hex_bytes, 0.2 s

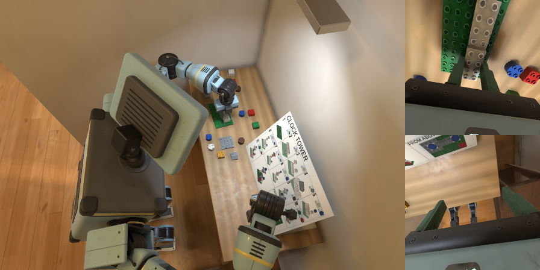R 164 912 176, 0 100 0, 13 0 -99, 110. L 89 1081 734, 1 100 0, 96 -1 27, 30. Base. Camera 1116, -2 87 50, 100 3 0

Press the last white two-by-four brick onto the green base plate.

8008008008008008000008047F7822800800800FDC800800800
